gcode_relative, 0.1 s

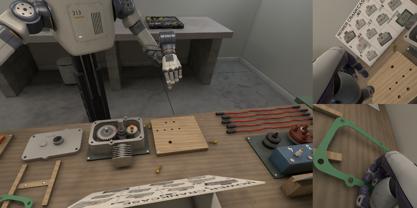R 558 -604 9, 0 0 -100, 85 52 0, 0, tips 17 35 106, 19 56 108, 6 44 69, -10 41 61, -21 41 55. L 551 147 203, 36 -6 -93, -71 64 -31, 9, tips 15 -30 124, 15 -64 125, 6 -44 74, -10 -40 66, -21 -39 59. Base. Camera 975 -298 604, -58 51 -63, 64 77 3

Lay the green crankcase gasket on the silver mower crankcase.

T1 G91 G1 X-0.1 Y-0.7 Z8.2 A0.0 B0.0 C0.0 S0.0
T2 G91 G1 X0.0 Y0.0 Z0.0 A0.0 B0.0 C0.0 S8.7
